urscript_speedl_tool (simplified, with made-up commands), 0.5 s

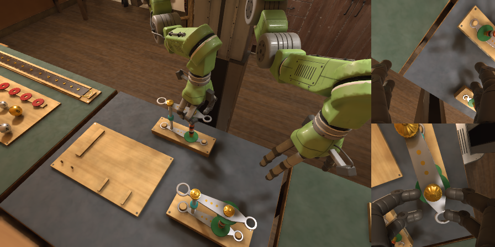R 42 512 458, 0 100 0, 70 0 71, 33, tips 18 -24 131, 18 24 131, -18 23 130, -18 -24 131. L 279 459 247, 0 100 0, -99 0 -16, 126, tips 18 74 147, 18 -74 147, -18 -74 147, -18 74 147. Base. Camera 1540, 1 77 64, 100 -1 0

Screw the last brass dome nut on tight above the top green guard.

right: speedl(in_tool([0.002, -0.014, -0.009, 0.00, -0.01, 0.98]), a=5)
right: rq_move(189)
right: set_thumb([0.000, 0.000, 0.000])
right: set_index([0.000, 0.000, 0.000])
right: set_middle([0.000, 0.000, 0.000])
right: set_ring([0.000, 0.000, 0.000])
left: speedl(in_tool([0.000, 0.000, 0.000, 0.00, 0.00, 0.00]), a=5)
left: rq_move(0)
left: set_thumb([0.000, 0.000, 0.000])
left: set_index([0.000, 0.000, 0.000])
left: set_middle([0.000, 0.000, 0.000])
left: set_ring([0.000, 0.000, 0.000])
set_base([0.000, 0.000, 0.000])
